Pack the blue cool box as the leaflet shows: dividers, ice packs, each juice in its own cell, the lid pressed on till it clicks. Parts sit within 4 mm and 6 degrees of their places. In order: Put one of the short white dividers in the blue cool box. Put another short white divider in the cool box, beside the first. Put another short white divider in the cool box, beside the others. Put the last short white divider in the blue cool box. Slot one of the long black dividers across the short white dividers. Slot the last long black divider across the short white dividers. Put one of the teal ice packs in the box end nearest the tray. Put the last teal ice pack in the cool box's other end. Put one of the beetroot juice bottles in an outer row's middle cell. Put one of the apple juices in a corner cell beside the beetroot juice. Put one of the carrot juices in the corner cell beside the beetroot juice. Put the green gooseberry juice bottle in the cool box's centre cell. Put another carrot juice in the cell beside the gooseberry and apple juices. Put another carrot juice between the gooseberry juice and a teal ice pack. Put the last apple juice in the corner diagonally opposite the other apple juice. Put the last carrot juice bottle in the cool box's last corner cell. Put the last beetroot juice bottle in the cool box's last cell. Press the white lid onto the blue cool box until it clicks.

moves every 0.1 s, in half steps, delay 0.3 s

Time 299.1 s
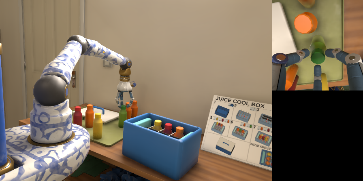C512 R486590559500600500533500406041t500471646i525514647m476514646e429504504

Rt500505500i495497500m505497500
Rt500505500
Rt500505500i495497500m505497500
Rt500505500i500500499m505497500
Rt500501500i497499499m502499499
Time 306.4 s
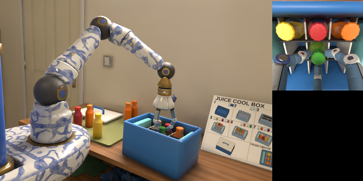C512 R533587471500600499536499407038t500473646i524514647m477514647e461485480

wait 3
R500478500
R499458504t500498500i502501500m498501500
R490452521
R482454544
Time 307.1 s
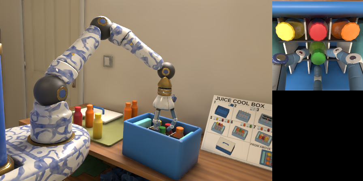C512 R533587471500600499536499407043t500471647i525515647m474515647e461484479

R473470569501502501500
R466486588
R464492593501500501500
R462494595503500503500
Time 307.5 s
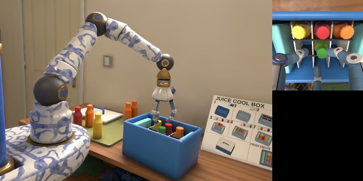C512 R530577478501600499535499407047t500469647i527516647m473516647e454481479

R464494593
R464494593504500501500
R464494593e473516527
R464494593503502500500
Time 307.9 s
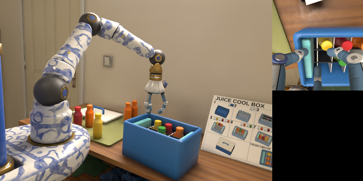C512 R522575499499600500535501406047t500469647i527516647m473516647e447483484

R462494595504502501500
R462492592
R465492592
R462494595504500501500
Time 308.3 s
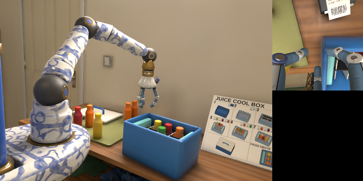C512 R514574520499600502534502406047t500469647i527516647m473516647e442487490

R464494593
R465494592
R464494593504502501500
R464494593
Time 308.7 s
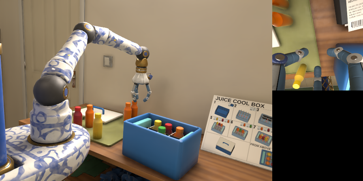C512 R506572541499600504534504406047t500469647i527516647m473516647e440493496

R464494591
R466494588504500501500
R472494574
R482496552
